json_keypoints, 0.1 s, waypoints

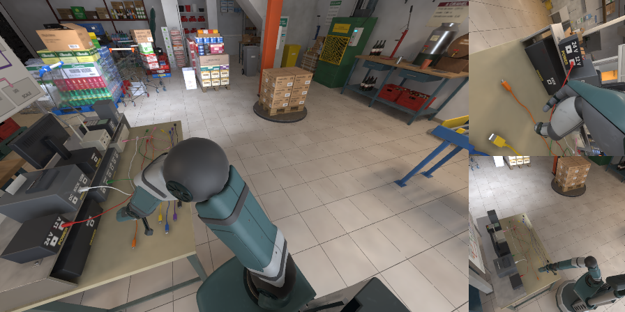R 492 340 137, 45 -15 -88, 32 95 0, 14, tips 15 26 124, 16 68 126, 6 43 74. Base. Head -28 42. Camera 14 134 766, 65 -35 -67, -47 -88 0
{"arm": {"points": [438.7, 358.5, 242.8, 486.8, 324.2, 136.9, 497.7, 356.6, 136.9], "thumb": [14.6, 26.4, 124.0], "index": [15.7, 68.0, 125.7], "middle": [5.8, 43.3, 73.7]}, "base": [0.0, 0.0, 0.000], "head": [-0.490, 0.734]}

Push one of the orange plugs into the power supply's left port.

{"arm": {"points": [411.5, 390.8, 222.7, 462.2, 360.2, 117.0, 470.5, 393.6, 116.9], "thumb": [14.8, 26.5, 124.0], "index": [15.9, 67.3, 125.7], "middle": [5.7, 42.7, 74.0]}, "base": [-0.5, 0.0, 0.001], "head": [-0.485, 0.734]}
